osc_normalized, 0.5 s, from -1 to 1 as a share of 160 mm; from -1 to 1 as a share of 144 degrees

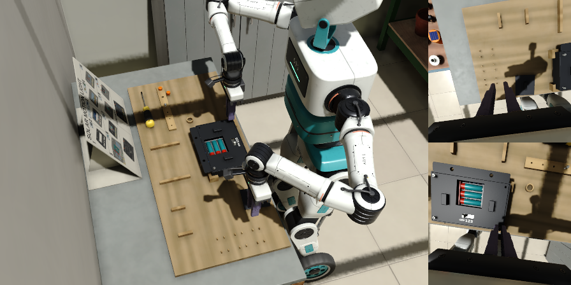R 340 -80 948, 0 1 -100, 8 -100 -1, 8. L 368 354 984, 0 0 -100, 7 -100 0, 23. Base. Camera 665 1165 2312, -13 -63 -76, -98 20 0

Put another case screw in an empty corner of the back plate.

[0.000, 0.001, -0.046, -0.004, 0.002, -0.001, 0.89, 0.000, 0.000, 0.000, 0.000, 0.000, 0.000, 0.64, 0.000, 0.000, 0.000]
